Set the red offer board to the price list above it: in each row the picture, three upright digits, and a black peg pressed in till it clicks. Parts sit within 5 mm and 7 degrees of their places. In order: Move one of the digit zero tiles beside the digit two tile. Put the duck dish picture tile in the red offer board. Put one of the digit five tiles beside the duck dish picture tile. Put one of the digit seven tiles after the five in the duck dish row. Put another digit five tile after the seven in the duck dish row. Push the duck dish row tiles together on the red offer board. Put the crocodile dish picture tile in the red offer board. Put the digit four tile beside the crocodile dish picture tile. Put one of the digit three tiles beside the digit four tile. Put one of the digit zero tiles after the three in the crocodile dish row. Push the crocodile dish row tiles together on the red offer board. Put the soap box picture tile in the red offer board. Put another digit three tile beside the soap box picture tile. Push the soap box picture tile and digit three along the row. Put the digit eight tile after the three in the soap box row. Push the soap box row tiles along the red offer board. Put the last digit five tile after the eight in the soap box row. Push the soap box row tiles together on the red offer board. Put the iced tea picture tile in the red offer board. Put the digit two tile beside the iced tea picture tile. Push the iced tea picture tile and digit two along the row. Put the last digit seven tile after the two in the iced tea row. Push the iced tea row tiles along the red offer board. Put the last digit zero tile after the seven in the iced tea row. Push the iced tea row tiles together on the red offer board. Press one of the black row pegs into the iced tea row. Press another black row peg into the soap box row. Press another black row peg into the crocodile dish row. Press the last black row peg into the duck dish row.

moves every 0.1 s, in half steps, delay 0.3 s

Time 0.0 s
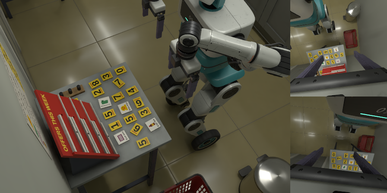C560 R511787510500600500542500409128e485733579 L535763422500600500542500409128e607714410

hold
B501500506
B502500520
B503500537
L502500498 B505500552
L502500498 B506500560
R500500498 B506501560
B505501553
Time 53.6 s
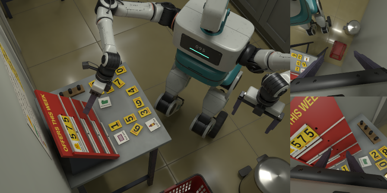C560 R444828429462588471527541587063e460774523 L604790394500600500583500444128e663748434

R526558554508554463500e492514511
R526556554509556465500
R528556553511556469500
R527554551512552472500
R520542541511542479500
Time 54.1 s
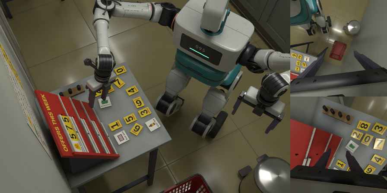C560 R450842442482597486574522564063e458778526 L604790394500600500583500444128e663748434

R512528528510528487500
R508514513505514493500
hold
R500500500
hold
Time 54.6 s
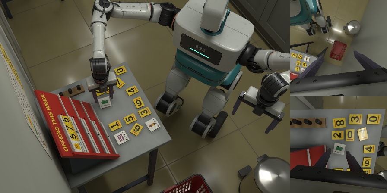C560 R456854453500600499595501531063e455783529 L604790394500600500583500444128e663748434

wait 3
R500514500
R500528500
R498538500500500498500
R498542498
R500536500
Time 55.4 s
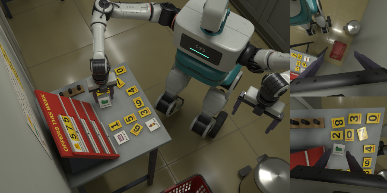C560 R456857453500600499595501531063e455784529 L604790394500600500583500444128e663748434

R502524500
R500512500
hold
hold
R500500500500500500460
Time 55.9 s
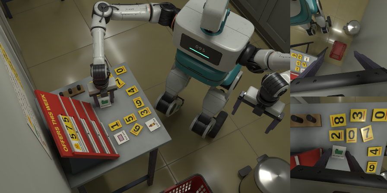C560 R456865453500600499595500531063e454788528 L604790394500600500583500444128e663747434

R500500500500500500460
R500500500500500500460
hold
R500500500500500500460
R500500500500500500490
R500500500500500500490
R500500500500500500490
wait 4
R498480500
R496458497500494502500
R488440486496476514500
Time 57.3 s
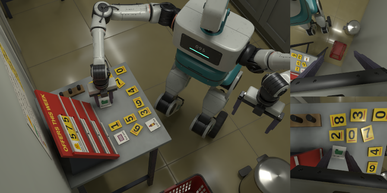C560 R456865453500600499595500531054e454788528 L604790394500600500583500444128e663747434

R478432472492456523500
R473436466491444531500e511466496
R469448463493440535500
R467454461496440538500
R468454459500442538500
